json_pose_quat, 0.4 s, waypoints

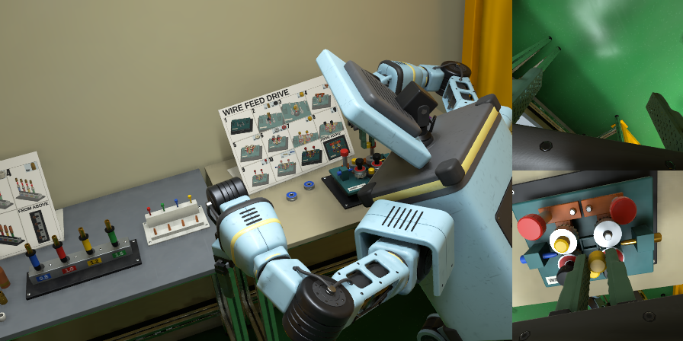R 401 -320 148, 0 1 -100, -61 -80 -1, 18. L 373 420 249, 0 0 -100, 0 100 0, 110. Base. Camera -249 1123 1118, 51 -67 -54, -84 -53 -14
{"right": {"position": [0.401, -0.320, 0.148], "rotation": [0.003, -0.948, 0.320, 0.001], "gripper": 0.018}, "left": {"position": [0.373, 0.420, 0.249], "rotation": [0.000, 0.000, 1.000, 0.000], "gripper": 0.110}, "base": [0.000, 0.000, 0.000]}

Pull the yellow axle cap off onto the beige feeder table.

{"right": {"position": [0.426, -0.234, 0.155], "rotation": [0.002, -0.947, 0.321, 0.000], "gripper": 0.000}, "left": {"position": [0.373, 0.421, 0.248]}}
